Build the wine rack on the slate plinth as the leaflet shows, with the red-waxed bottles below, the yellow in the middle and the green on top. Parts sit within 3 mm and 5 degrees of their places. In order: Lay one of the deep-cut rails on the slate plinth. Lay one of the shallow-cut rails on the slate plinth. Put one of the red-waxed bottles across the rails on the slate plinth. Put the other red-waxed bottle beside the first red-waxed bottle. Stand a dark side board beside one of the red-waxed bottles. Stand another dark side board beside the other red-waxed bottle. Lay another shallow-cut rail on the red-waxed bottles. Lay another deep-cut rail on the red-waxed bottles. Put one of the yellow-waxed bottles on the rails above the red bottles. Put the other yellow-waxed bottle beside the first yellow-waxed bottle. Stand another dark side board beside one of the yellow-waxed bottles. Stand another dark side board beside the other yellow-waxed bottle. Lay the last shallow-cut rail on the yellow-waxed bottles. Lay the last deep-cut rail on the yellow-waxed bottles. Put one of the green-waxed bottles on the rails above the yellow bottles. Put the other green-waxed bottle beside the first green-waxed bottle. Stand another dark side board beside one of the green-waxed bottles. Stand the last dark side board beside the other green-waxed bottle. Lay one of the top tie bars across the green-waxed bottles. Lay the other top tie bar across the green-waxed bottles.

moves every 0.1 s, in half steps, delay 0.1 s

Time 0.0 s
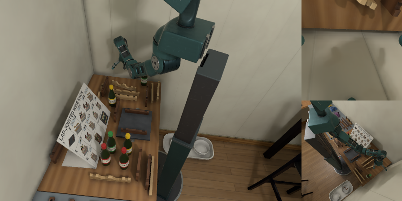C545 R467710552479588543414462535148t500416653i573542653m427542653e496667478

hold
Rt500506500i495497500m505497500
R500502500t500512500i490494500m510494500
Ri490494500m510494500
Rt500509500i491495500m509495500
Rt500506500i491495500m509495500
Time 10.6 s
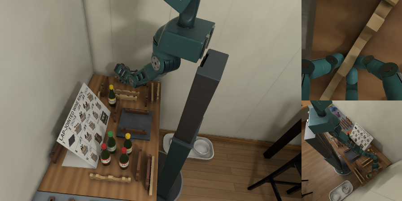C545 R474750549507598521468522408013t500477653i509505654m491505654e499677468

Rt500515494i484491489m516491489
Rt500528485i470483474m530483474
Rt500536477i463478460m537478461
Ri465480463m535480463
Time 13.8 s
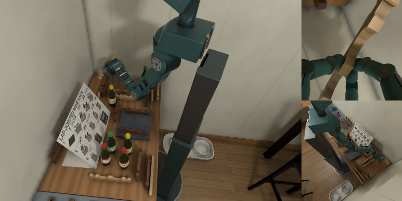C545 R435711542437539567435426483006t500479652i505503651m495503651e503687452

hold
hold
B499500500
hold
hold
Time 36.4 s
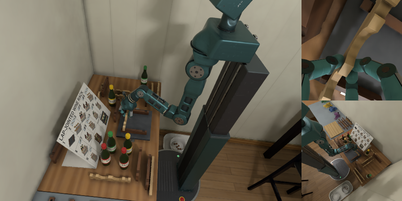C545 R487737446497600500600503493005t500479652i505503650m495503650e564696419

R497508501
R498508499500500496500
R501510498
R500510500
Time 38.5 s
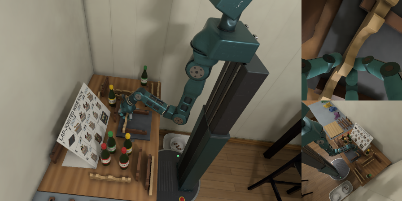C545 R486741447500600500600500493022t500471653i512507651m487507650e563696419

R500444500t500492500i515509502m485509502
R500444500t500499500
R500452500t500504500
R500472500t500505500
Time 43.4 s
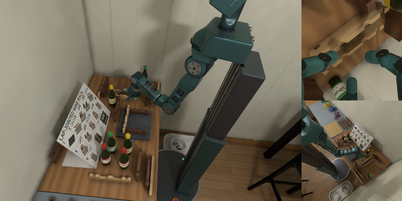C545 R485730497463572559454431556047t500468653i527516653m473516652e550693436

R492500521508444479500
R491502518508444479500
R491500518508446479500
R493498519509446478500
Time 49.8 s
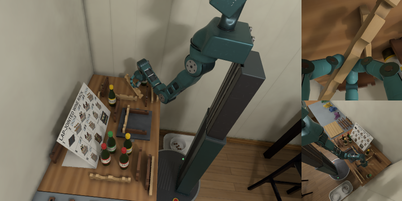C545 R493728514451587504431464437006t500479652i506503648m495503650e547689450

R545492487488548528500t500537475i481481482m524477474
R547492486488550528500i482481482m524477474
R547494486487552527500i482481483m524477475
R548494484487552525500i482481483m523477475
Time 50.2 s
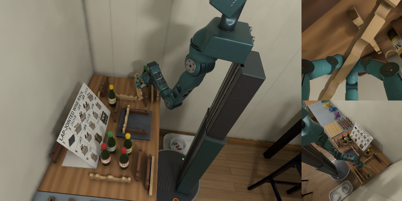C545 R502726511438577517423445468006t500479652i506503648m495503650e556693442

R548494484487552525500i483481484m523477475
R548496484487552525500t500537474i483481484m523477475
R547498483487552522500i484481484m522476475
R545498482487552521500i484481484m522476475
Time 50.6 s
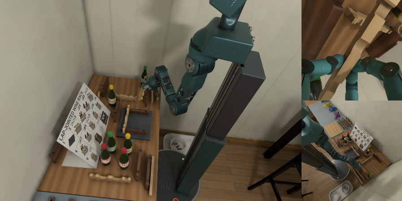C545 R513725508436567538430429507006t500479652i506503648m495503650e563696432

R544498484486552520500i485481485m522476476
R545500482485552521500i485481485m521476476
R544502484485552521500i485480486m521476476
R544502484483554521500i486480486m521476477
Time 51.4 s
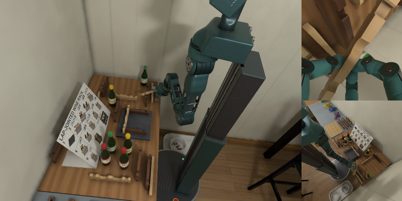C545 R531725502456563564477423560006t500479652i506503648m495503650e569696415

R542502483481552520500i488480487m519475477
R543502481482552518500i489480487m519475477
R541502480482552518500i489480488m519475478
R541502480481554520500i489479488m519475478
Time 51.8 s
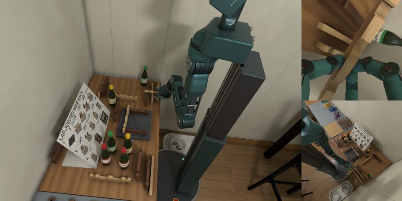C545 R542726498475568569518433572006t500479652i506503648m495503650e569695409

R541502480482554518500t500538472i489479488m519475478
R541502480482554518500i489479488m519475478
R540502478485554517500i489479488m519475478
R538502477485554517500i489479488m519475478
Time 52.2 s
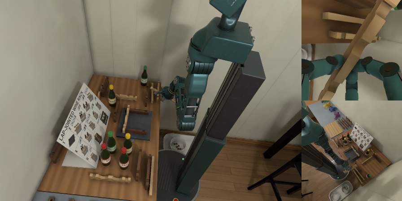C545 R550726494490573567549445567006t500479652i506503648m495503650e568694404

R538500474486554515500i489479488m519475478
R538502474487556516500i490479488m519475478
R538502474488556514500i490479488m519475478
R536502473488556514500i490479488m519475478
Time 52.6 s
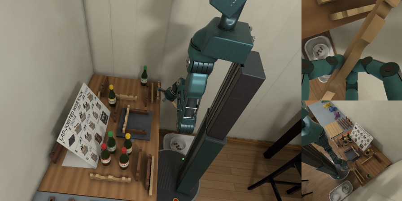C545 R558727488508580560578458546006t500479652i506504648m495503650e566692398

R536502473488556514500i490479488m519475478
R535504471489556513500i490479488m519475478
R535502471489556513500i490479488m519475478
R534502472491556513500i490479488m519475478
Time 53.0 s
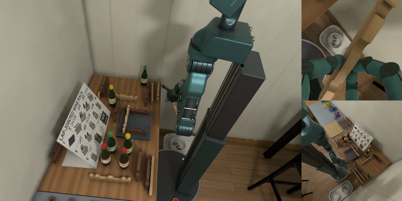C545 R566728482522586547594469513006t500479652i506504648m495503650e563691394

R533502474492554512500i490479488m519475478
R530502477491548509500i490479488m519475478
R523500480494538508500i490479488m519475478
R517500488496528504500i490479488m519475478
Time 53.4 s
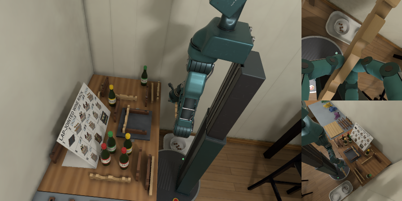C545 R573728476529590533595476481006t500479651i506504648m495503650e560690392

R508500493496516503500i490479488m519475478
Ri490479488m519475478
Ri490479488m519475478
Ri490479488m519475478
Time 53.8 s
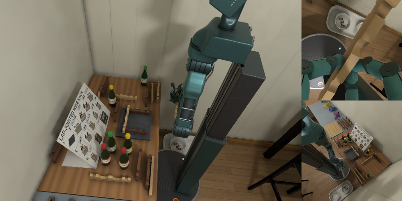C545 R574728475530591530594477475006t500479651i506504648m495503650e560690392

Ri490479488m519475478
Ri490479488m519475478 B500500506
Ri490479488m519475478 B500500516
Ri490479488m519475478 B500500529
Ri490479488m519475478 B500500540
Ri490479488m519475478 B500500551
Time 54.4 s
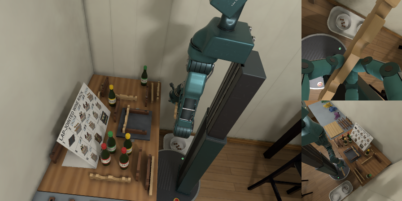C545 R570728474528591532596477482006t500479651i506504648m495503650e562690390

Ri490479488m519475478 B500500560
Ri490479488m519475478 B500500567
Ri490479488m519475478 B500500573
Ri490479488m519475478 B500500578
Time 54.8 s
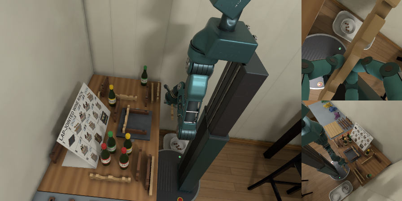C545 R561728471522591536597477498006t500479651i506504648m495503650e568690386

Ri490479488m519475478 B500500581
Ri490479488m519475478 B500500581
Ri490479488m519475478 B500500580
Ri490479488m519475478 B500500578
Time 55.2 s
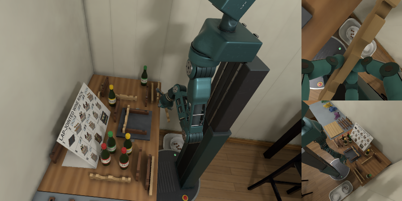C545 R549728464513591540595477520006t500479651i506504648m495503650e576690383

Ri490479488m519475478 B500500574
Ri490479488m519475478 B500500568
Ri490479488m519475478 B500500560
Ri490479488m519475478 B500500550
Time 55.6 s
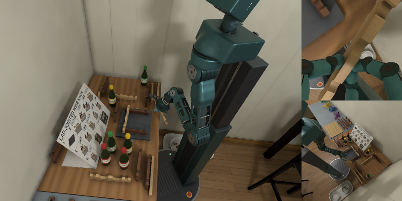C545 R540728455505591542589477540006t500479651i506504648m495503650e583690381

Ri490479488m519475478 B500500540
Ri490479488m519475478 B500500529
Ri490479488m519475478 B500500518
Ri490479488m519475478 B502500507
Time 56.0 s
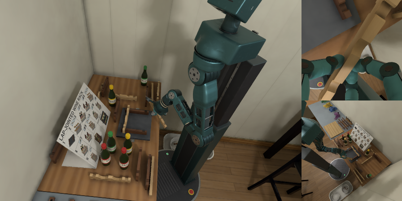C545 R536728450500591542584477549006t500479651i506504648m495503650e587690381

Ri490479488m519475478 B512500500
R500500500i490479488m519475478 B526500499
Ri490479488m519475478 B535500499
Ri490479488m519475478 B533500500
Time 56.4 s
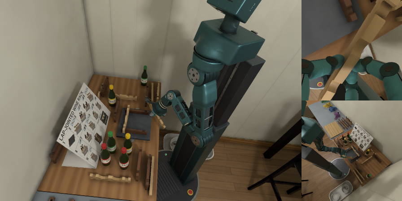C545 R531728447499591542584478550006t500479651i506504648m495503650e579690377

Ri490479488m519475478 B520500500
Ri490479488m519475478
Ri490479488m519475478
Ri490479488m519475478
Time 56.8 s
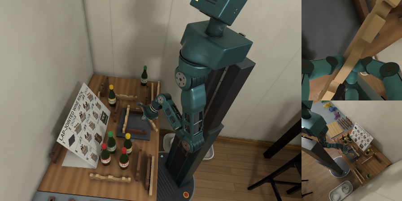C545 R523728442500591542583476550006t500479651i506504648m495503650e574690374

Ri490479488m519475478
Ri490479488m519475478
Ri490479488m519475478
Ri490479488m519475478
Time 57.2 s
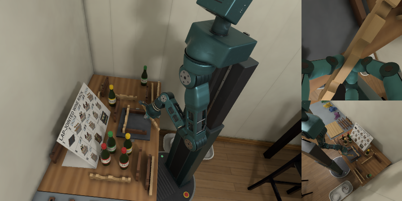C545 R524728443500591542584477550006t500479651i506504648m495503650e574690374

Ri490479488m519475478
Ri490479488m519475478
Ri490479488m519475478
R496500498497502501500i490479488m519475478
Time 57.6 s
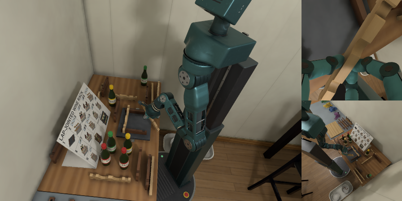C545 R525728443500591542584477550006t500479651i506504648m495503650e574690374

R494500499492510503500i490479488m519475478
R492502503487520504500i490479488m519475478
R490502506480530508500i490479488m519475478
R487504509474538512500i490479488m519475478
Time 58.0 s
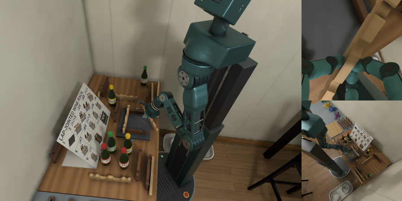C545 R523729443502594533590484540006t500479651i506504648m495503650e571691377

R483506507469544513500i490479488m519475478
R481508506467546512500i490479488m519475478
R483512507470542512500i490479488m519475478
R485518508474538512500i490479488m519475478
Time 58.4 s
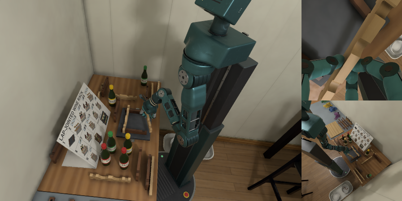C545 R520730444501599513599497515006t500479651i506504648m495503650e565694384

R490524506479530510500i490479488m519475478
R494524504487520507500i490479488m519475478
R497514501495510502500i490479488m519475478
Ri490479488m519475478
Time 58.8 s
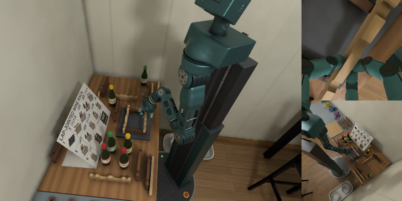C545 R518735444496600500600504496006t500479651i506504648m495503650e564694385

Ri490479488m519475478
Ri490479488m519475478
R500500500i490479488m519475478
R500504500501500498500i490479488m519475478
R498508499502500496500i490479488m519475478
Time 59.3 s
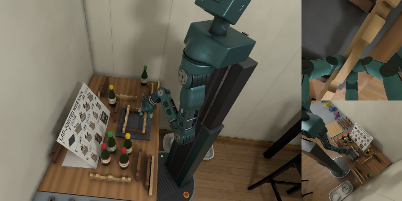C545 R518736444497600501600503495006t500479651i506504648m495503650e564694385

R498508499502502496500i490479488m519475478
R498506499502502496500i490479488m519475478
R500506500501500494500i490479488m519475478
R500506500i490479488m519475478
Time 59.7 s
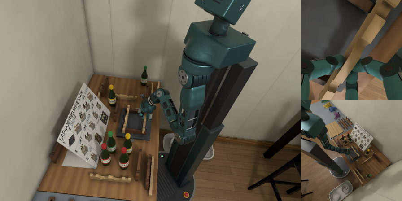C545 R517737444500600502600500494006t500479651i506504648m495503650e565694385

R499508502501500498500i490479488m519475478
R500510500i490479488m519475478
R500512500i490479488m519475478
R500512500i490479488m519475478
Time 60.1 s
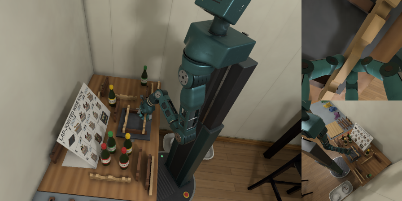C545 R517739445501600502600499494006t500479651i506504648m495503650e565694385

R500512500i490479488m519475478
R500512500i490479488m519475478
R500512500i490479488m519475478
R500510500i490479488m519475479
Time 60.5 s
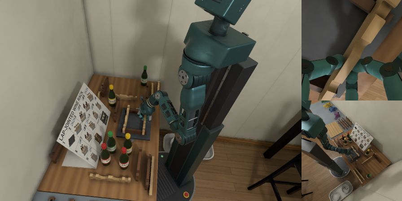C545 R517742445501600502600499494006t500479651i506504648m495503650e565694385

Ri490479488m519475479
Ri490479488m519475479
Ri490479488m519475478
Ri490479488m519475478
Rt500527484i491487492m515484486
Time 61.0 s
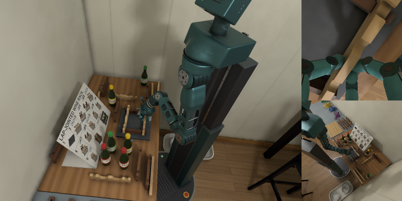C545 R517742445501600502600499494006t500479651i506504648m495503650e565694385

R500504500t500507498i498496499m503496498
R500506500t500499500i501500500m499500500
Rt500499500i501501500m499501500
Rt500499500i502501500m499501500
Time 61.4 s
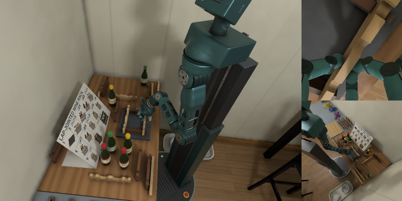C545 R517743445501600502600499494010t500477652i507504649m493504650e565694385

R498502499t500499500i502501500m498501500
R498496499t500494500i510506502m491505501
R500480500t500486500i520512503m478513501
R498462499501498498500t500481500i525514503m473515501
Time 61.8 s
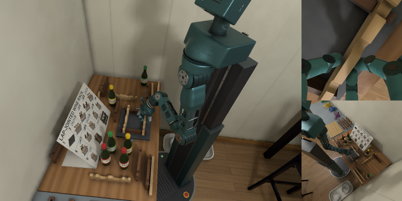C545 R517741444501600502600499494027t500471652i516509650m485509651e565694385

R495446497505490498500t500481500i522513502m477514501
R485440495510480498500t500482500i518511501m482511501
R476448490515464496500t500483500i516509501m484509501
R467462486520452496500i513507500m488507500
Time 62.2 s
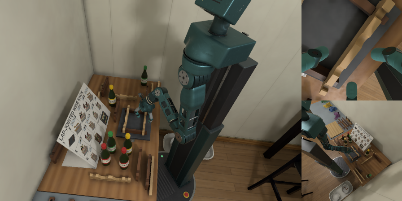C545 R515730443502600509600497509081t500447653i540523652m459523653e565694388

R462472483521448497500t500494500
R461478485523446498500t500501500
R462482483524446496500
R460482482524446496500
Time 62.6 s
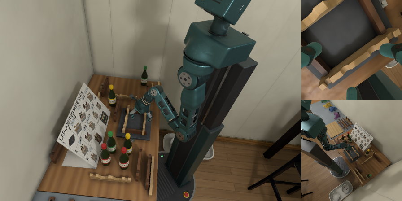C545 R506725441497596526589490545095t500443653i548528652m452528652e567695391

R458484481523446498500
R460486482523448498500
R461486480523448498500
R461486480525446499500
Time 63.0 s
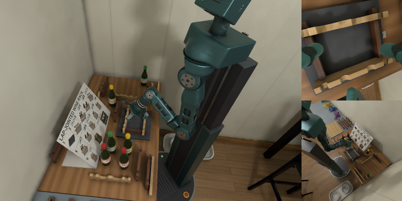C545 R496721436484590542561476575095t500444653i548528652m452528652e567695395

R459488479525446499500
R459488479525448499500
R457488478525448499500
R458488477526448497500
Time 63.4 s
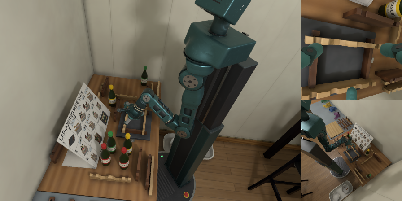C545 R488718433469582548533462586095t500444653i548528652m452528652e566695397

R460488478528448498500
R459488475527446500500
R459488475527446500500
R459488475527448500500
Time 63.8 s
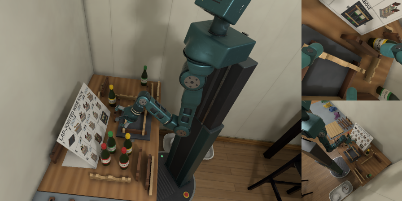C545 R479716428451572548500444583095t500444653i548528652m452528652e563696399

R458488472527448500500
R458488472527448500500
R459488470527448500500
R457488470529448501500
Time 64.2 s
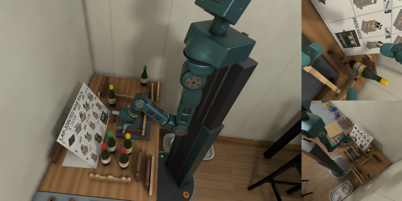C545 R470713421434563540471429565095t500444653i548528652m452528652e560696401

R458486468528448503500
R458488468527448500500
R457488465529448501500
R456486462529448501500
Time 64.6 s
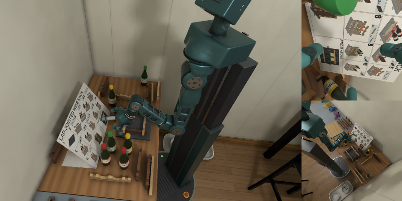C545 R460710414421556524453419534095t500444653i548528652m452528652e555696401

R458486459529450501500
R458486459530450499500
R461488458531450500500
R463490457532450498500
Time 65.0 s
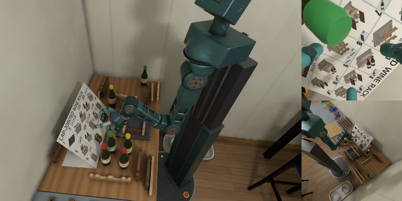C545 R451707405415553506447415496095t500444653i548528652m452528652e548696401

R467492454532450498500
R470492453533450496500
R474494453534452495500
R480496452535452493500
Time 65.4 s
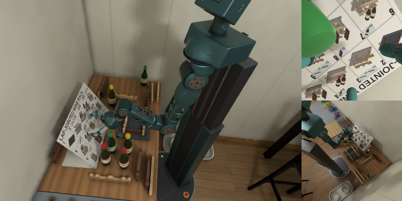C545 R444706393419557487455424454095t500444653i548528652m452528652e540694400

R483498449533452492500
R488500447533452492500
R491500446534454490500
R496502446537454489500
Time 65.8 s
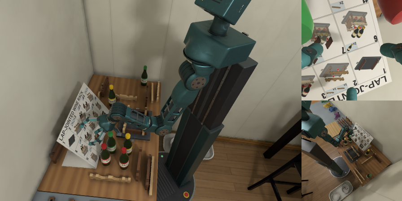C545 R443706383428565476469439427095t500444653i548528652m452528652e533693396

R499504448537454489500
R506508452536456487500
R511508456537456485500
R513510460536458482500
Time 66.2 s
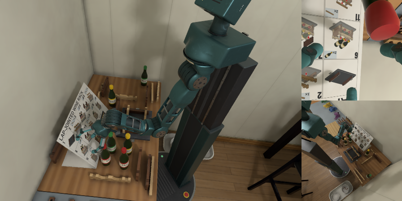C545 R444708373443578474492464407095t500444653i548528652m452528652e528691391

R517510462536458482500
R521510463537458480500
R526512466538458479500
R528512467538460479500
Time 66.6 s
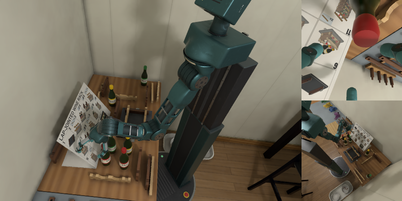C545 R450711365464592485522492403095t500444653i548528652m452528652e525688385

R530512468538460479500
R531510469537460476500
R535510471537462476500
R531508473533468479500
